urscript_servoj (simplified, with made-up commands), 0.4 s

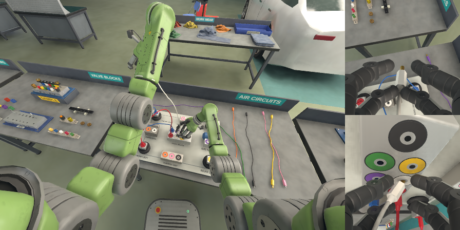R joints -2 9 38 47 81 -123 -137, 535 -31 91, -12 61 -78, -99 -12 6, 20, tips 18 -18 147, 18 18 147, -18 18 147, -18 -17 147. L joints -15 48 61 19 27 -155 -144, 659 191 484, 23 53 -82, 92 -40 0, 19, tips 18 17 147, 18 -18 147, -18 -12 147, -18 5 144. Torso joints 751. Base. Camera 110 2 812, 63 2 -78, 3 -100 0
right: servoj([-0.0280, 0.1652, 0.6605, 0.8167, 1.4138, -2.1446, -2.3969])
right: rq_move(215)
right: set_thumb([0.018, -0.018, 0.147])
right: set_index([0.018, 0.018, 0.147])
right: set_middle([-0.018, 0.018, 0.147])
right: set_ring([-0.018, -0.017, 0.147])
left: servoj([-0.2630, 0.8406, 1.0567, 0.3310, 0.4689, -2.7067, -2.5086])
left: rq_move(216)
left: set_thumb([0.018, 0.017, 0.147])
left: set_index([0.018, -0.018, 0.147])
left: set_middle([-0.018, -0.012, 0.147])
left: set_ring([-0.018, 0.005, 0.144])
set_torso([0.751])
set_base([0.000, 0.000, 0.0000])

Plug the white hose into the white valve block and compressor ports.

right: servoj([0.0363, 0.4049, 0.4884, 0.5805, 1.5557, -2.2174, -2.5624])
right: set_thumb([0.018, -0.018, 0.146])
left: servoj([-0.2633, 0.8358, 1.0670, 0.3283, 0.4733, -2.7123, -2.5044])
left: rq_move(217)
left: set_thumb([0.018, 0.018, 0.147])
left: set_middle([-0.018, 0.002, 0.141])
left: set_ring([-0.018, -0.010, 0.135])
set_base([0.000, 0.000, 0.0002])
